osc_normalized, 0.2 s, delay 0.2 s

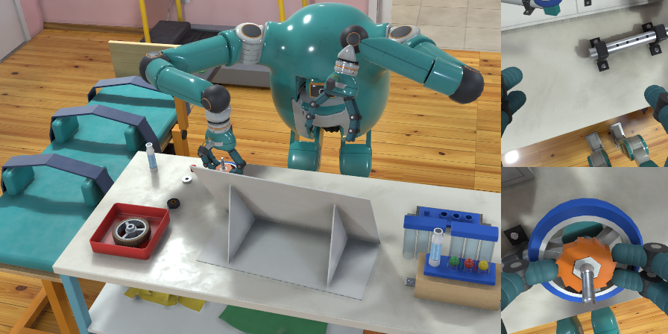R 503 -229 77, -2 -2 -100, -38 -93 2, 41, tips 0 -29 129, 12 29 131, -12 29 131. L 455 55 202, 44 -21 -87, -42 -91 1, 108, tips 0 63 145, 12 -62 147, -12 -62 146. Base. Camera 1863 209 1128, -78 -21 -59, -20 98 -8

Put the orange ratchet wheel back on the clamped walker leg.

[0.000, 0.000, 0.000, 0.000, 0.000, 0.000, 0.23, 0.000, -0.003, 0.007, 0.000, 0.000, 0.000, 0.000, -0.006, 0.001, 0.000, 0.000, 0.000, 0.000, 0.000, 0.000, -0.72, 0.000, 0.000, 0.000, 0.000, 0.000, 0.000, 0.000, 0.000, 0.000, 0.000, 0.000, 0.000]
